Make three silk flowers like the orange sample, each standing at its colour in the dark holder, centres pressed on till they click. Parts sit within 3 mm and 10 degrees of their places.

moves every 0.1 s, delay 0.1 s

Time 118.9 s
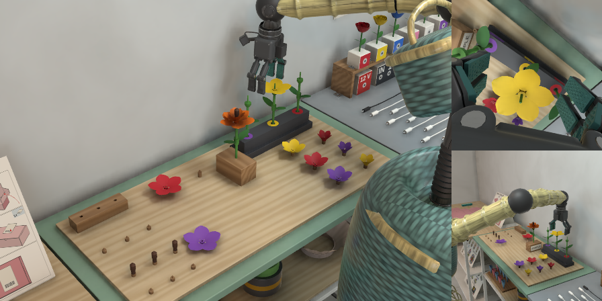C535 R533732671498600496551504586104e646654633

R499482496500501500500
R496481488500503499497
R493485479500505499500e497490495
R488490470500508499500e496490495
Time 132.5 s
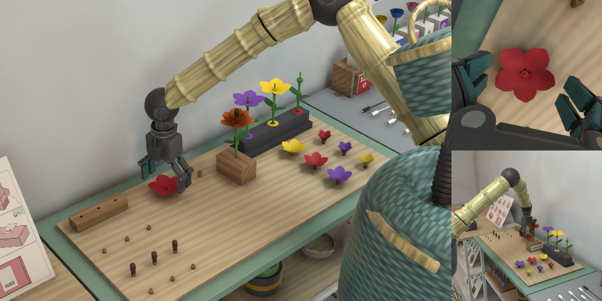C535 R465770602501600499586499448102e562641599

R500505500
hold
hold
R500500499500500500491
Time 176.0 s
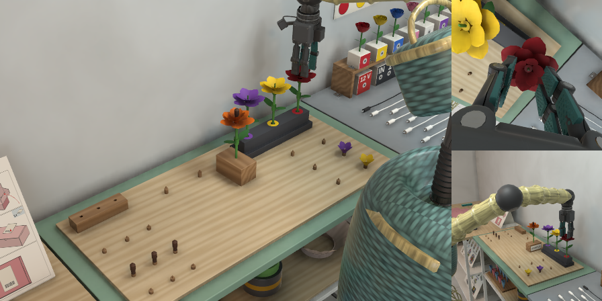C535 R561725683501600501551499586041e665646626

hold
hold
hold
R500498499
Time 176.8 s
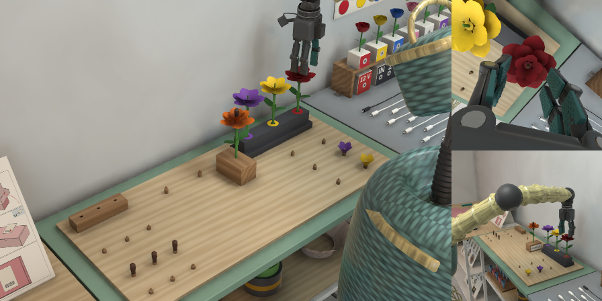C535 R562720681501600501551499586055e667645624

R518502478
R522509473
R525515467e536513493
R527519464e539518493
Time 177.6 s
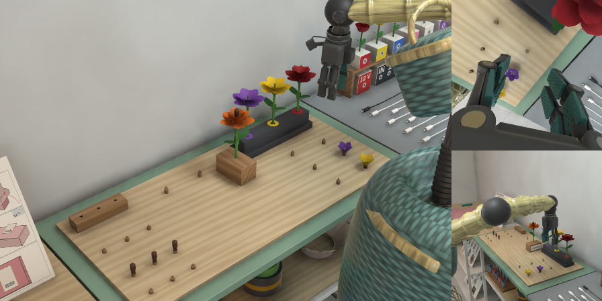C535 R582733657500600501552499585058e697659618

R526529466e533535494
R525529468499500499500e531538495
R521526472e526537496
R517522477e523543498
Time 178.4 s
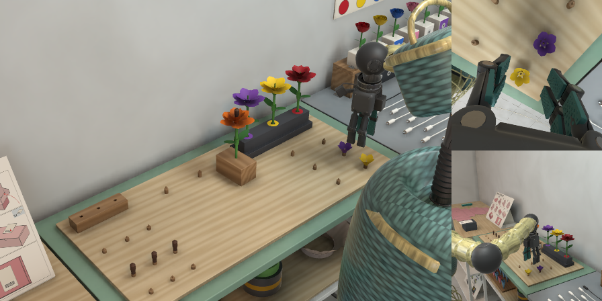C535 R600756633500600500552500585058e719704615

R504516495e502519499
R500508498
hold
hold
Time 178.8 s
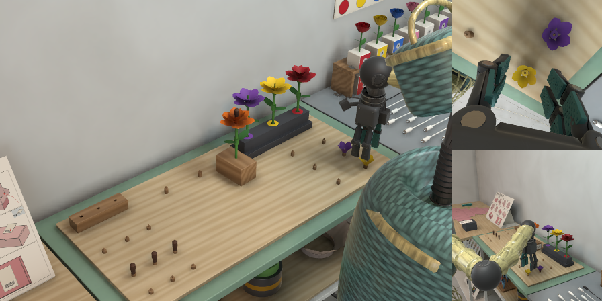C535 R601761632501600500552500585058e720709615

R500500500
hold
hold
R500506499
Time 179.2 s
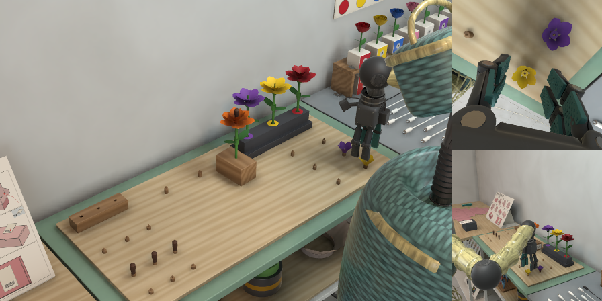C535 R602761632501600500552500585058e720709615

R500512499
R499513499
R499510499
R500505499
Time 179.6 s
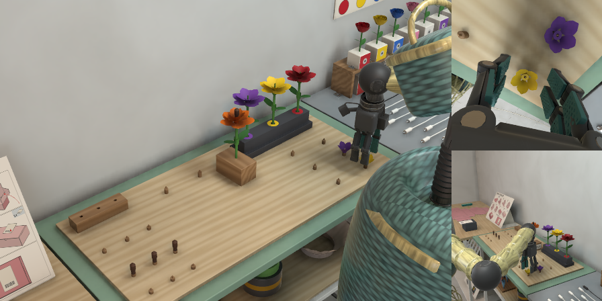C535 R601766632501600500552500585058e720710615

hold
hold
R499499500500500500491
hold
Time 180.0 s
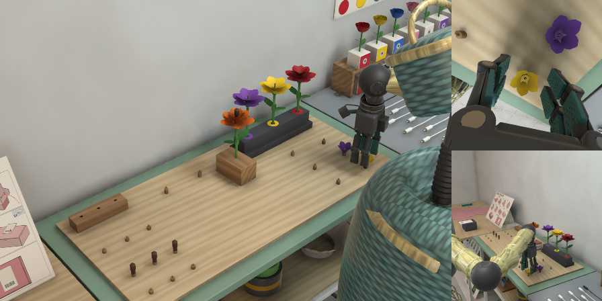C535 R601766632501600500552500585057e720710615

hold
R500500499
R500500499500500500487
hold
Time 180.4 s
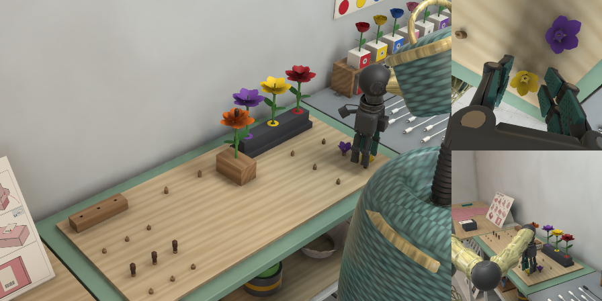C535 R602767632501600500552500585041e720710615

hold
hold
R500499500500500500494
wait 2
R499500499
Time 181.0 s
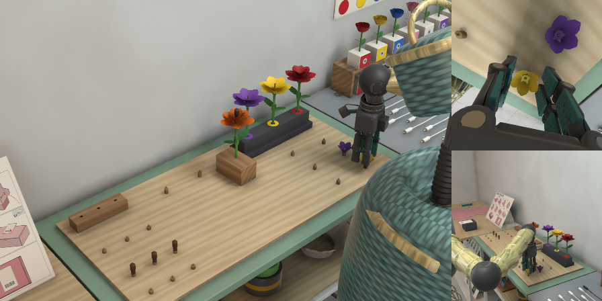C535 R602766632501600500552500585041e720710615

hold
R500498499
R500490500
R498481501500501500500
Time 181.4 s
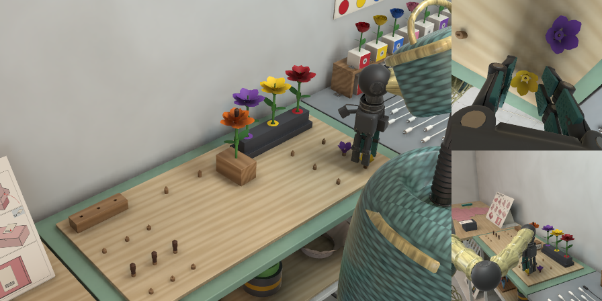C535 R602765632500600500552500585041e720710615

R492475504500502500500e492479506
R485472507500504500500e485470510
R476470513499507500500e478458514
R469469517499509500500e470451516
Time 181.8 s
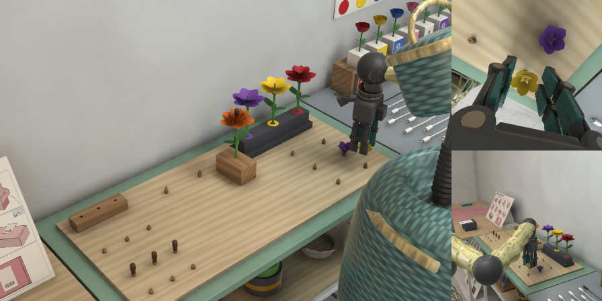C535 R597755635501600500556500583041e714697619

R466469520500510500500e467448514
R465468520500510501500e465450511
R464468520500510501500e464455509
R463469521501511501500e462459508
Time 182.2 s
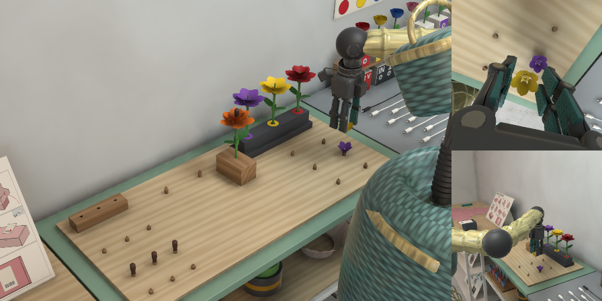C535 R582741643501600498568501573041e698675624

R463470522501511501500e462463507
R462470522500511501500e461466506
R463471521500510501500e459464502
R463472522500510500500
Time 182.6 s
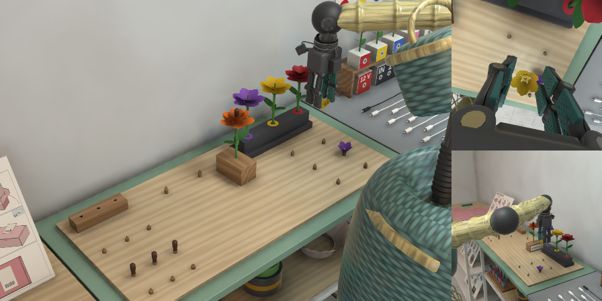C535 R564727654500600498580501560041e680659627

R462472522501511501500
R461475522501511501500
R463482522501510500500e459484503
R466490520500508500500
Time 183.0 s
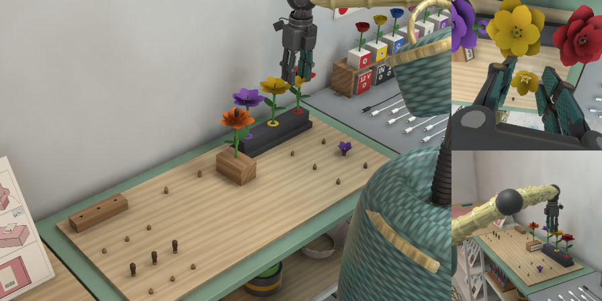C535 R549717663500600498588501548041e661648627

R474499516500506501500
R482504511501505501500
R492509505
R497512501
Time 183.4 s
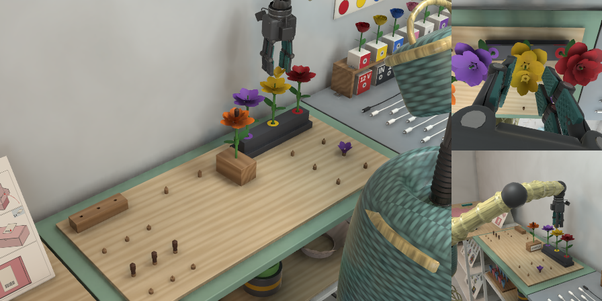C535 R539717669500600498592501540041e651646628

R500509500
hold
hold
hold
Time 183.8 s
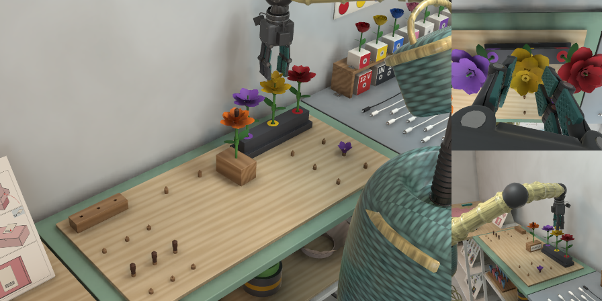C535 R539720669499600498592501540041e651647629

hold
R500503500
R500506500e501505503
R500507499
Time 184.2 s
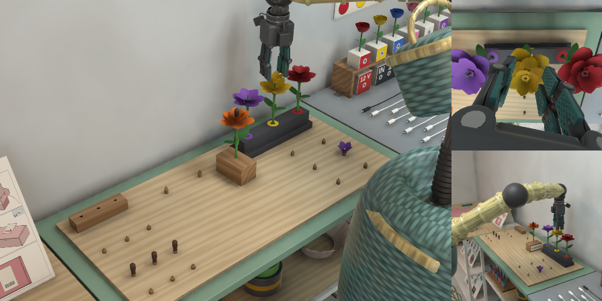C535 R539722669499600499592501540041e651648629

R500507499
R500506499
R500505499
R500503500
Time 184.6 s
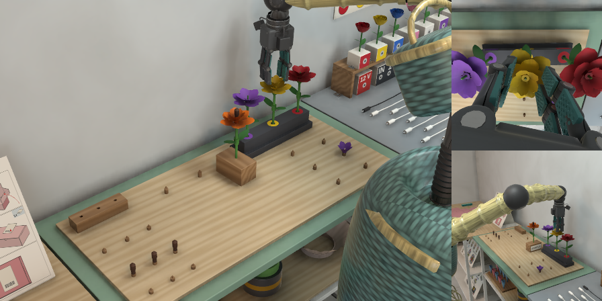C535 R539725669499600499592501540041e651649630

hold
hold
hold
R499500499500500500514
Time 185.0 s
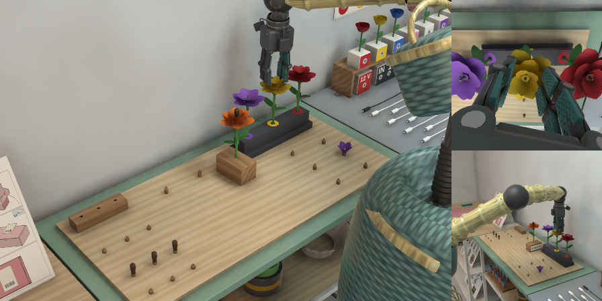C535 R539725669499600499592501540041e651649630

hold
hold
hold
R501494499
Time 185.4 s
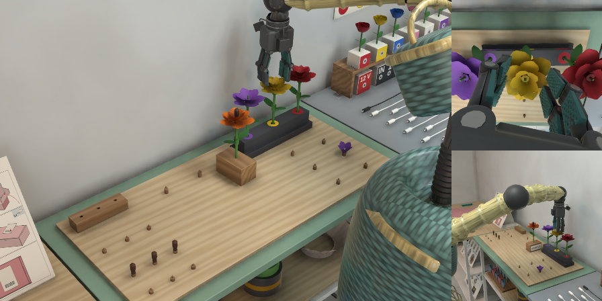C535 R539725669499600498592501540055e651649630

R501486499
R506483497
R514487494
R524495491500500500503e526504497
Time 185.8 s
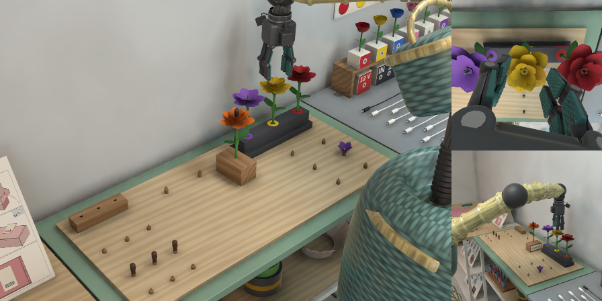C535 R542719668499600499592501540055e655647628

R533502488e536509497
R539509486500501499500e542513496
R543516484e545517495
R542524483e544521495
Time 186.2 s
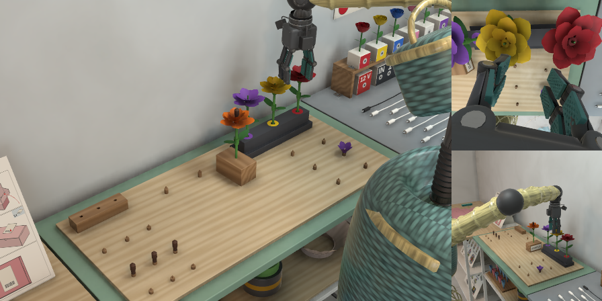C535 R558723662499600499592501539058e673652627

R539531485e540525497
R535536487e536528498
R533539488500500499500e532530498
R532540487e532532497
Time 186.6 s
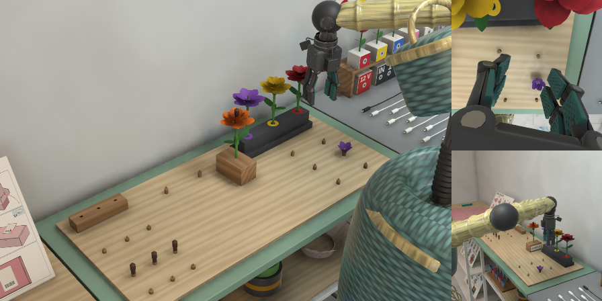C535 R576741656500600499592500539058e689665625

R532539487500501499500e531533496
R528537489e527532496
R523534491e522529496
R515529493e514523498
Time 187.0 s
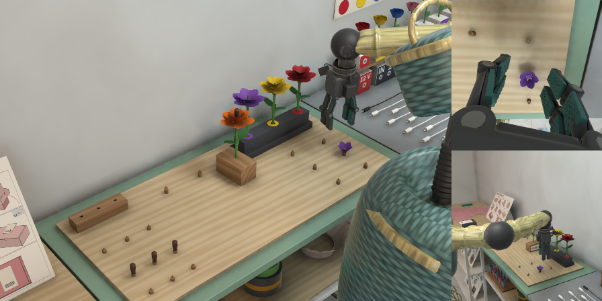C535 R587756651500600499592500538058e702679623

R507521496e505512500
R502513498
R500505499
R500501500
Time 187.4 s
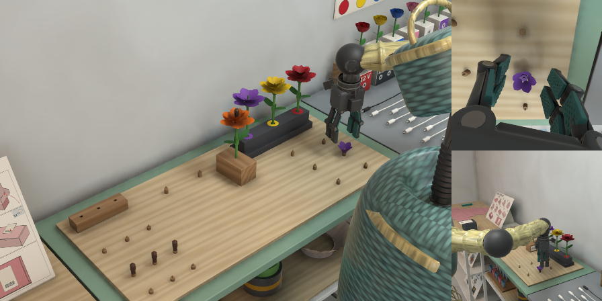C535 R589761651500600499592500538058e704682623

hold
hold
R499505500
R499511500
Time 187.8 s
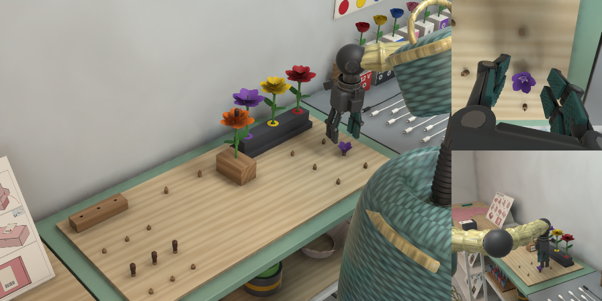C535 R589762651500600499592500538058e703682623

R500513500
R500510500
R500506499
hold
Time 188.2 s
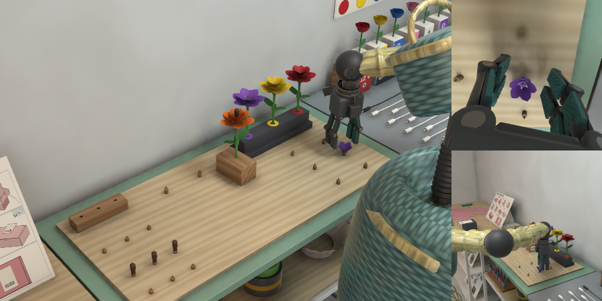C535 R589767651500600499592500538058e703683624

hold
R499499499500500500491
hold
R500499500
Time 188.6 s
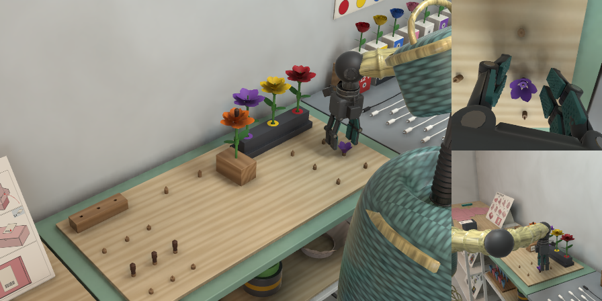C535 R589767651500600499592500538049e702683624

hold
hold
R499500499501500500487
hold
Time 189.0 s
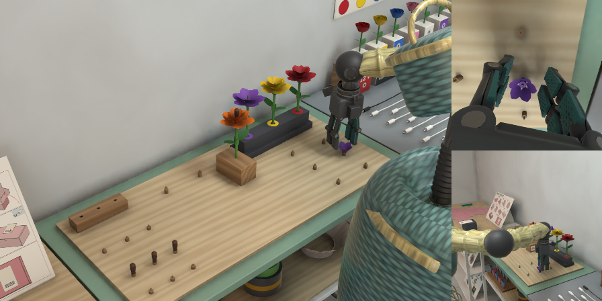C535 R589767651500600500592500538042e703683624

hold
hold
R500499500500500500494
hold
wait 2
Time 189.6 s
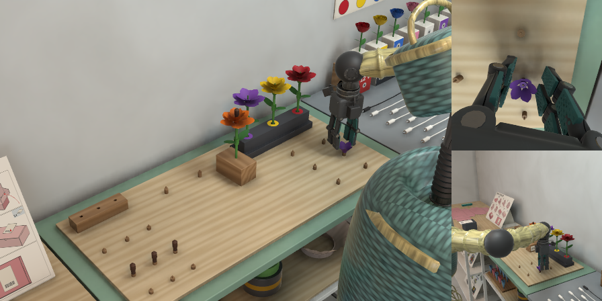C535 R589767651500600500592500538041e703683624

R499490499
R498479499
R491472499500498500500
R482470500500495500500e483480504
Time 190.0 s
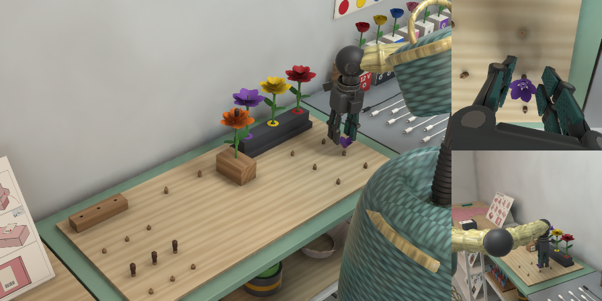C535 R586758651500600500592500540041e702680624

R472469500499492499500
R466467500499490500500
R462464500500489501500
R461463500500489501500e465470505
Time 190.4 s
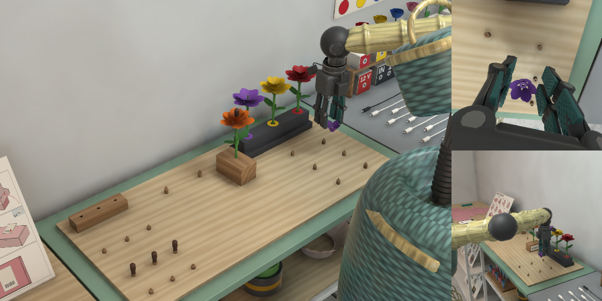C535 R573745652500600499586500552041e689666626

R461463500500489500500e464473504
R461464501500489500500e464473502
R461463500500490501500e465476501
R462464500500490501500
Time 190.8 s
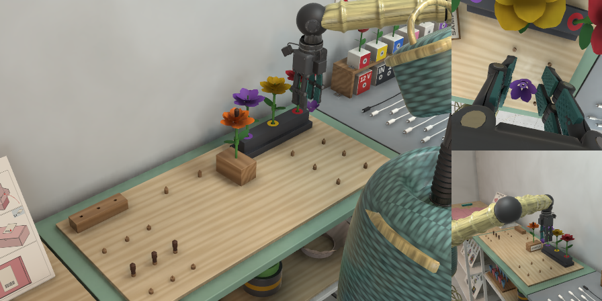C535 R556729652501600499576500565041e673654627

R463471500500490501500
R462477501500490501500
R458485501500490501500e460489503
R453490501500490501500e456492504
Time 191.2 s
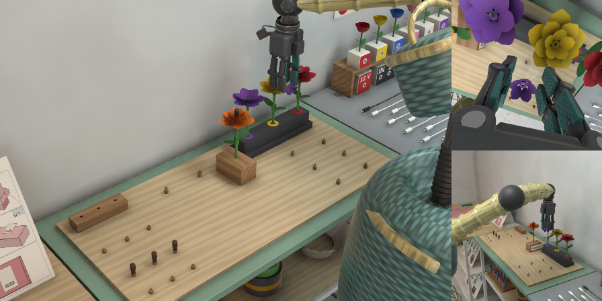C535 R537718653500600498564501577041e656646628

R451493500500490501500e454494503
R454494500501491501500e456495502
R462498500501492501500e464498502
R471502500500494501500e472501502
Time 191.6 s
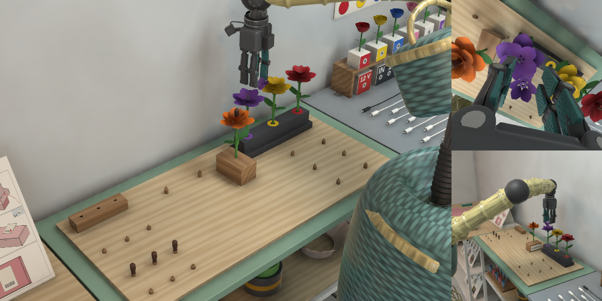C535 R520716653500600498554501584041e637644629

R483509500500497501500e484504502
R493512500e493504502
R499508500501499500500e498503502
R500502500
